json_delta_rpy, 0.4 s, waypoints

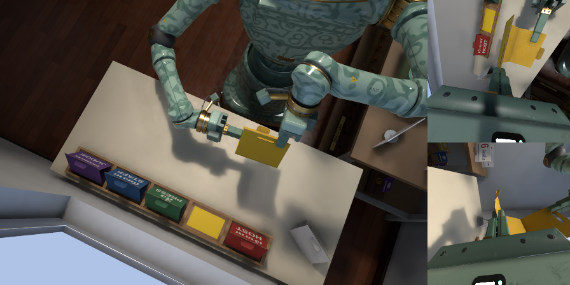R 497 -75 150, 9 100 -1, -18 2 98, 1. L 534 2 317, 44 -4 -89, -89 9 -45, 1. Base. Camera 749 -118 1062, -22 -5 -97, -25 97 0

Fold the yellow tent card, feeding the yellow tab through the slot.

{"right": {"position": {"x": 2.5, "y": -0.4, "z": 3.9}, "rotation": {"roll": 4.3, "pitch": 36.9, "yaw": 1.3}, "grip": 0.00}, "left": {"position": {"x": 10.5, "y": -0.8, "z": -42.2}, "rotation": {"roll": 0.5, "pitch": -0.6, "yaw": -0.6}, "grip": 0.00}, "base": {"forward": -0.1, "left": 0.1, "turn_left": 0.0}}
